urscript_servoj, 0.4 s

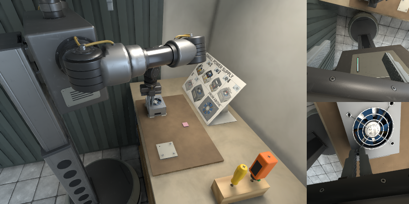R joints 88 4 -112 111 -70 -9 -55, 395 -50 99, 0 0 -100, 94 -34 0, 8. L joints 169 14 -106 115 -46 69 -170, 270 60 592, 0 0 -100, -35 -94 0, 110. Torso joints 827. Base. Camera 1 -700 703, 42 66 -62, 85 -53 1
servoj([1.5406, 0.0773, -1.9596, 1.9428, -1.2154, -0.1656, -0.9574]) # right
rq_move(237) # right
servoj([2.9411, 0.2405, -1.8420, 2.0097, -0.7993, 1.2108, -2.9682]) # left
rq_move(0) # left
set_torso([0.827])
set_base([0.000, 0.000, 0.0000])

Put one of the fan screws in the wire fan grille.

servoj([1.5406, 0.0797, -1.9600, 1.9418, -1.2148, -0.1656, -0.9603]) # right
rq_move(243) # right
set_base([0.000, 0.000, -0.0005])
